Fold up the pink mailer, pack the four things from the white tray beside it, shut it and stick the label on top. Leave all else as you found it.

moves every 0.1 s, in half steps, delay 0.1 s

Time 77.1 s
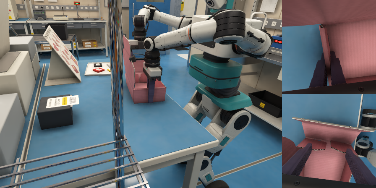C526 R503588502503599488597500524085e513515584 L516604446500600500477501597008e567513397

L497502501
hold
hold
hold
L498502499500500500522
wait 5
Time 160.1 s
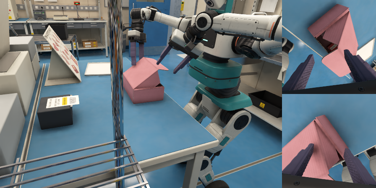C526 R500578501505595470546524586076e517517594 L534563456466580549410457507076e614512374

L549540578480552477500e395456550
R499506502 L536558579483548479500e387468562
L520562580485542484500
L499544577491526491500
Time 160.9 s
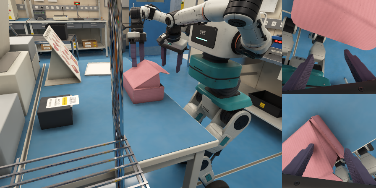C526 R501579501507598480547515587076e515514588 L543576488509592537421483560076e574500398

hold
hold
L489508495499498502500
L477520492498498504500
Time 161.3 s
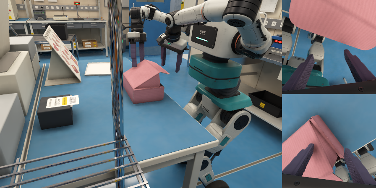C526 R501579501507598480547515587076e515515588 L543576488508592538421482559076e574500398

L477530493499498506500
L482534496498496510500e497496505
L478536494495494515500
L474536494493492519500
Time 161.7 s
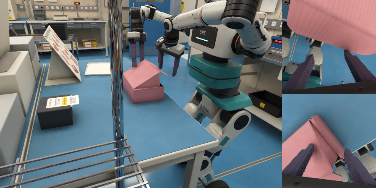C526 R501579501506598480547515587076e515514588 L539582487503593537421479558076e573501398

L470528493493492519500
L467518491494492517500
L465508490494494513500
L468502492497498507500
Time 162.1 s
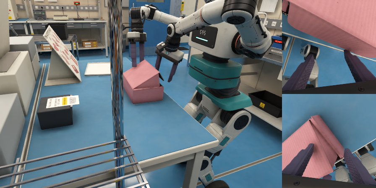C526 R500579501506598480547515587076e515515588 L533588485488594532421471554076e573498401

R504512502502498496500 L477498493498498504500
R507520503503498493500
R509526504
R509532504504500495500
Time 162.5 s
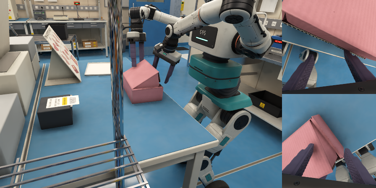C526 R500579501508598479547515587077e515515588 L529589484486594530421471555076e571498402

R507530503 L499494502
R506530505 L505492503
R505528504 L521482497
R503524504 L537472491
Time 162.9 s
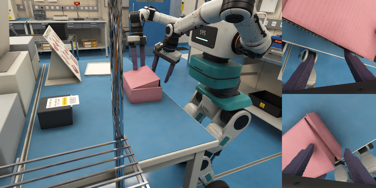C526 R502584502510598480547513587076e514517588 L529588484485594530422470554076e572498402

R501520503 L529478494
R501520503 L511492496500500500500
R499518502
R499512502 L500502500
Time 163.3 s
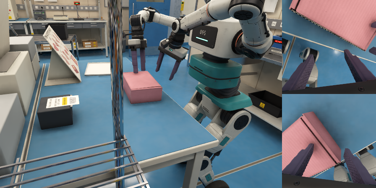C526 R503588502510598480547513587076e514519588 L534584483484594531422469554076e577495399

R499510502
hold
hold
R484474497502484496460 L455478468498484508480e520484496
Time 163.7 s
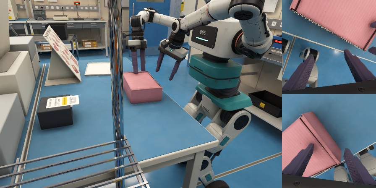C526 R503588502509598480547513587076e514519589 L535584483484594531422469554076e577495399

R468440494501466494460 L413456437496468518500e534472494
R454440485495450491460 L398450426494462522500e531474495
R446466483494440490460 L397456423494462522500e520478500
R445484485495440491500 L393466421493462523500
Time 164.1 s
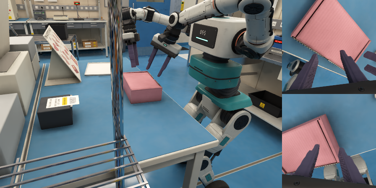C526 R495578500520596483520513597037e512518582 L517576470466591522416460536056e582491398

R451488486494448493500 L394476419493460523500
R470494493496468498500 L395486418493460523500
L393492417493462523500
R497500501499500502500 L394498419493462523500e467520513
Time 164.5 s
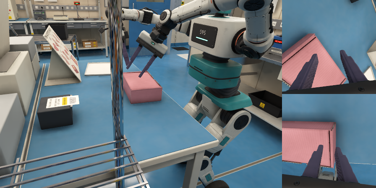C526 R487576498529595487489516598030e509520569 L493571452447585505416447513056e582489400

L397502418493462523500e458530514
L396508416493462523500e453542511
L397516418493462523500e445548518
L399522419493462523500e441562521
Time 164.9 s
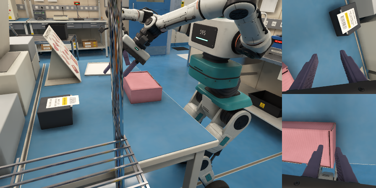C526 R487576498529595487490517598030e509520569 L470572433435575484426434492056e573495402

L403528424494464522500e442568524
L422540441497476516500e450562527
L442546464498486510500
L470532484497494505500
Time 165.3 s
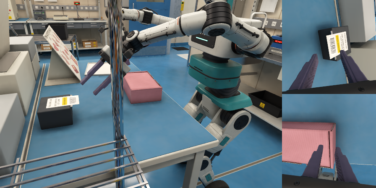C526 R486576498529595487490517598030e509520569 L450579418432565467438425479056e561509408

hold
L499502502
hold
L497504501
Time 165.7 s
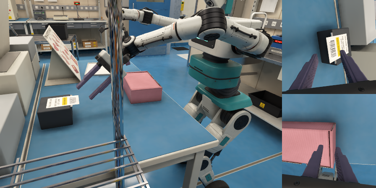C526 R487576498529595487490517598030e509520569 L448581417431564466440423478056e558513410

L484506497
L468510492
L463510489
L466502488
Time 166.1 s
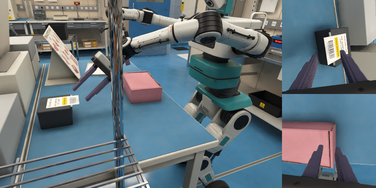C526 R487576498529595487490517598030e509520569 L443583416431564466439424478056e556515412

L474500490
L481500493
L489500495
hold
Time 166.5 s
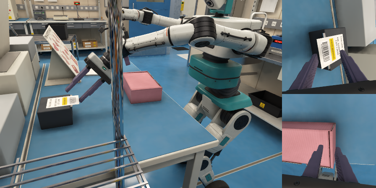C526 R486576498529595487490517598030e509520569 L438583414431564466439424478056e554519415

hold
hold
L500500500500502500460
L500500500500502500460
L500500500500500500460
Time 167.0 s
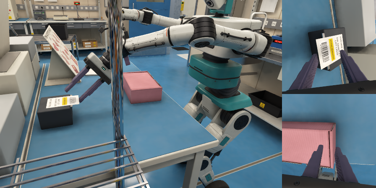C526 R486576498529595487490517598030e509520569 L438583414431564466439423479056e554520415

hold
L498498499499500502460
L491498496501500503478
hold
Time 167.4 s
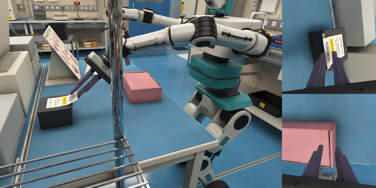C526 R487576498529595487490517598030e509520569 L438583414431564466439423479016e554519415

L502498501500500500500
hold
hold
hold
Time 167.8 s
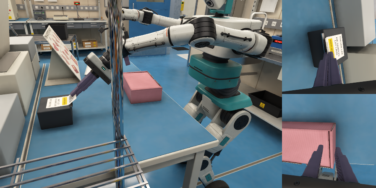C526 R486576498529595487490517598030e509520569 L437583414431564466440423478000e554520415

hold
L502488501
L500474500
L493456497
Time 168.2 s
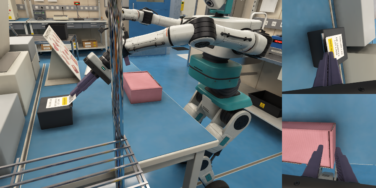C526 R486576498529595487490517598030e509520569 L437582414431564466440423479000e554519415

L482442491
L476432491
L476424495
L500420513
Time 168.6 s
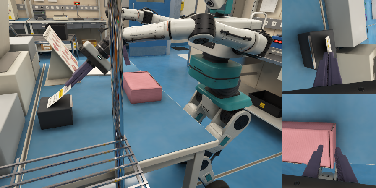C526 R486576498529595487490517598030e509520569 L434570413431564467439424478000e553517418

L529424538
L560450561501502498500
L582482580e536434479
L590498586500502496500e536440488
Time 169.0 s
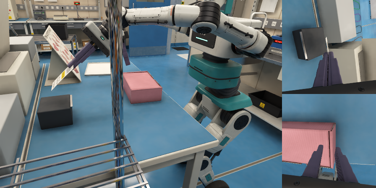C526 R487576498529595487490517598030e509520569 L440555420431565467439424479000e557507417

L592500587501502494500e530450497
L592502587
L592504587502500496500
L593504590503502495500
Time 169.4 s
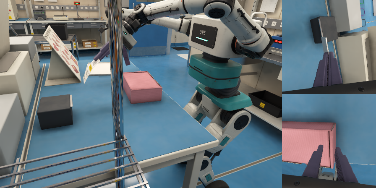C526 R487576498529595487490517598030e509520569 L460554439432566468437425480000e564495416

L593504590503502495500
L592504587503502495500e512466532
L592508587
L591520589502502496500
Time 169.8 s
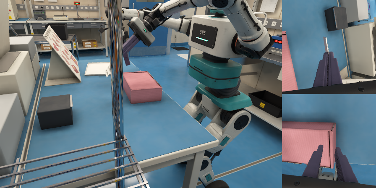C526 R487576498529595487490517598030e509520569 L480554459433568470435427480000e568487420

L584534584501502494500
L571544569
L555544552502500496500
L530528530
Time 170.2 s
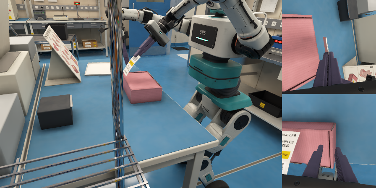C526 R487576498529595487490517598030e509520569 L499560476434570471433429481000e566484430

L511510510
L502504501
L500502500
R502500496502498501500 L498502499
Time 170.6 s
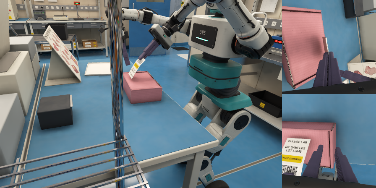C526 R487576498529595487490517598030e509520569 L503564480435570472432429480000e565485433

R509498471505494503500 L494512499e497500505
R518494447511488505500 L491522496
R524494434513484506500 L506526501
R523496433514484504500 L523528507
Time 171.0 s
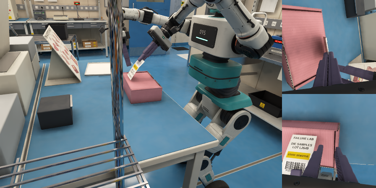C526 R488576492527596492485512598030e509518561 L502567479435571472432429480000e564485434

R522500435513486506500 L529532509
R522512440511488505500 L525536507
R515538458507490503500 L522540506
R505558480 L517542506
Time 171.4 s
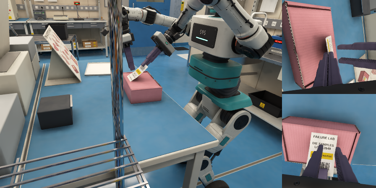C526 R493576478524597505474502596030e513518540 L507574481435570472432429480000e562487437

R501550494 L509536504
R501530498499500502500 L505528503
R500518500 L502514501
R500512500500500500500
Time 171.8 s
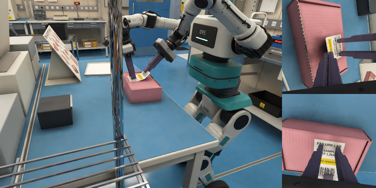C526 R494586475523597507471500596030e513522538 L509582482435570472432429480000e559490440

R499510502
hold
hold
L501502498500500500513
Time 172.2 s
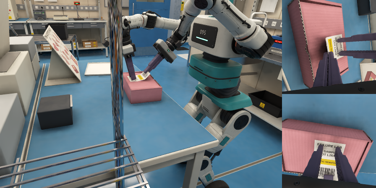C526 R494586475523597507471500596030e512523538 L510582482435571472432429480000e559490440

hold
hold
hold
hold
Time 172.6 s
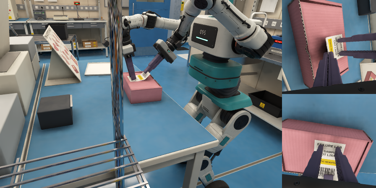C526 R494586475523597507472500596030e512523538 L510582482435570472432429480011e559491440

hold
L497498501
L497496501
L504492497
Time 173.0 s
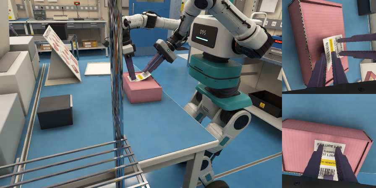C526 R494586475523597507471500596030e512523538 L510582482435570472432429480013e559490440

L513486491
L523482484
L530478479
R500504500 L532472455e534472456
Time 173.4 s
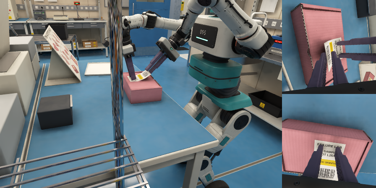C526 R494586475523597507471500596030e512523538 L514578479435570472432429480013e561488437

R500490500e503488499 L533464420e554466424
R519484507 L532460398
R550488515 L532458394
R554502517 L530462404498498499500
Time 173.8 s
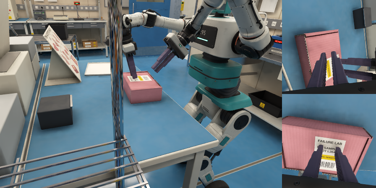C526 R498584476523597507471500596030e512521539 L521570461435570473432429480013e572482421

R529514509 L525468419
R509518504 L516480443e558502448
R502516501 L507492475
R499502502
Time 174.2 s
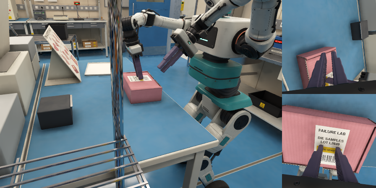C526 R503587478523597507472500596030e511520545 L525564446435571472432429480013e589482402

R501488503
R519480507
R549484514
R552500516
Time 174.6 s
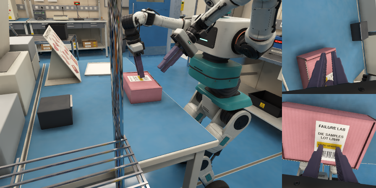C526 R507584479523597507471500596030e511519546 L525564446435571472432429480013e589482402

R529516509
R510522502
R503518499
R500500500
